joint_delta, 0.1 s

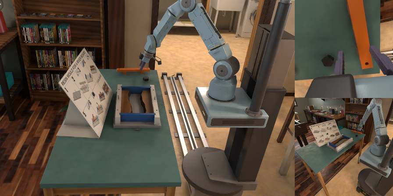R joints 41 36 6 113 29 19 -72, 510 -271 859, 36 1 -93, 2 -100 0, 58. Torso joints 478. Base. Camera 598 1338 1555, -7 -87 -49, -100 6 5

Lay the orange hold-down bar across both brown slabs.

R527514511473468531459500 B500500500
